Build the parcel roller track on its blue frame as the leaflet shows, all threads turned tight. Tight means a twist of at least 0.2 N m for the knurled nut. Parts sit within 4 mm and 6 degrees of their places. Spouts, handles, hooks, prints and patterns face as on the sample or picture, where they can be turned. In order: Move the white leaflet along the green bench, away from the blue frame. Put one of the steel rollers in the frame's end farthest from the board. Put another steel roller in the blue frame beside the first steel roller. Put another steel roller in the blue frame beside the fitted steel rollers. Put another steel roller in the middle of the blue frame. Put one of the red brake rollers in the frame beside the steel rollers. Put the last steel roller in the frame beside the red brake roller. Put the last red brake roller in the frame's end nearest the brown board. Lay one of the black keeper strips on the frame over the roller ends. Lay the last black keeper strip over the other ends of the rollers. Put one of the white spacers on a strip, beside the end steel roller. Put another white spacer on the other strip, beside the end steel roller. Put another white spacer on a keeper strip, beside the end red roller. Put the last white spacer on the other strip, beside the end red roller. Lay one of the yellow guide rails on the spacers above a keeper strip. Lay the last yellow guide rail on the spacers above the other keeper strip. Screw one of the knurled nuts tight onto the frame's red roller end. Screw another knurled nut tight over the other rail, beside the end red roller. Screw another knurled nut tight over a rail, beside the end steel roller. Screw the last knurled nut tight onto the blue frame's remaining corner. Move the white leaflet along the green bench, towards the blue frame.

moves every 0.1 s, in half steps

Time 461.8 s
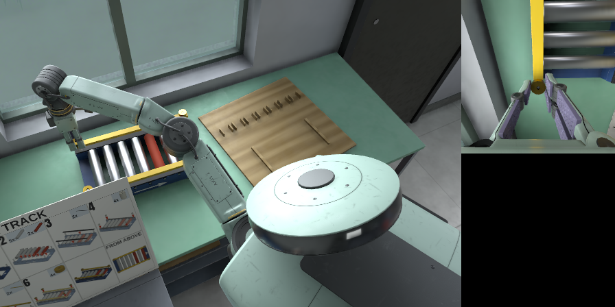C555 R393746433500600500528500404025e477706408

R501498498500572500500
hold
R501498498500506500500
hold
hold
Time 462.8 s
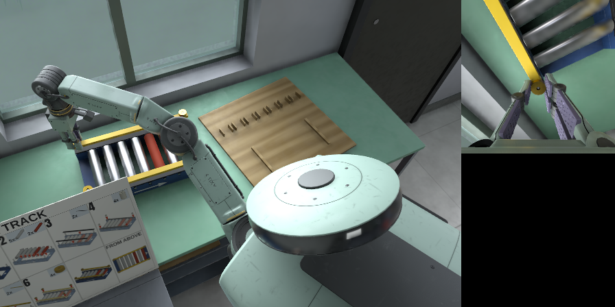C555 R393746433500600500493500400024e477703406

R497498501500524500500e490446456
hold
hold
hold
R498498503500504500512
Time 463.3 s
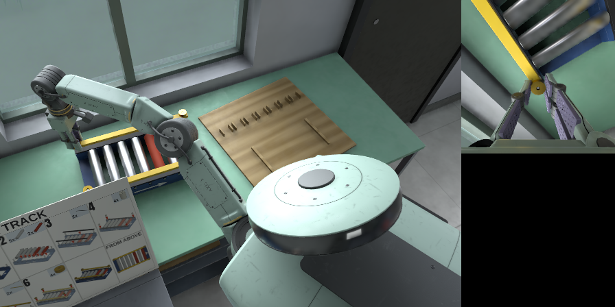C555 R393746433501600500483500401024e476696401

R498496503
R498494503
R496492502501494503500
R496492502501456503500e502510511
R499494502502412501500e503520518
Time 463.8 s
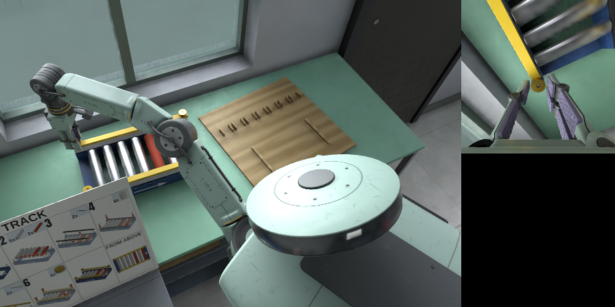C555 R392745433500600500503500400035e476697401

R501502503500388500500
R502502501500382500500
R500500500500382500500
R500500500500382500500
R500500500500380500500
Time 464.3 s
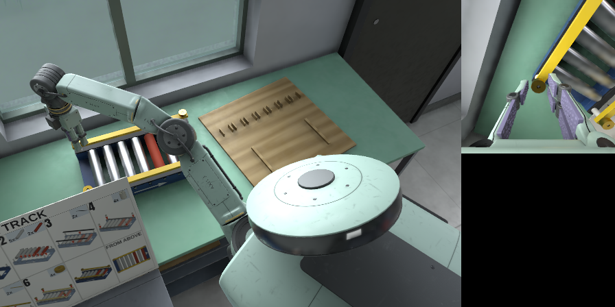C555 R393745433500600500587500452036e476701404

R500500500499382502500
R500500500499382502500
R500500500500382500500
R500502500500380500500
R500498500500390500500
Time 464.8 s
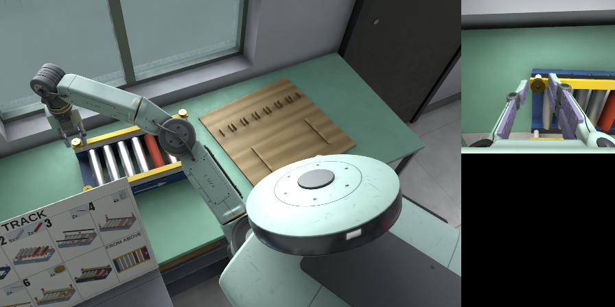C555 R393745433500600500586500551036e476703405

R500488500500428500500
R501474498
R502452489498492503500
R503434481494492506500
R507430459489482510500
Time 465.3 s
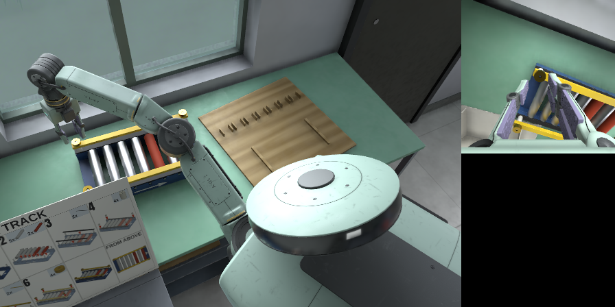C555 R393735430498600497570504571036e476701404

R510436443484474514500
R515440431482470517500
R516442430482470517500
R516444427481470519500e544490523
R514450426483470520500e540500526
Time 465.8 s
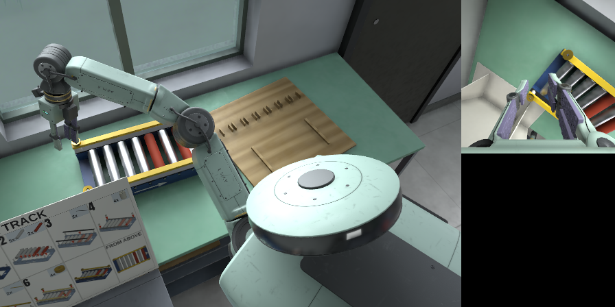C555 R397719413486597481547524585036e486695407

R514456430484472521500e534512529
R514458430484472521500e531516527
R515460429484472521500e530514524
R515462429486474522500e531512522
R514466433487474525500
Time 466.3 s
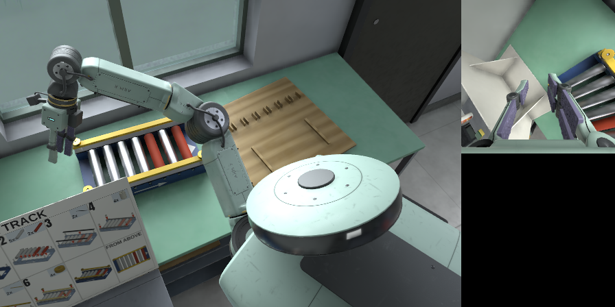C555 R400710396475591466523539589036e495697414

R513472439487476525500
R513476442487476525500
R512478441489476524500
R512478441489478524500
R512480441490480527500
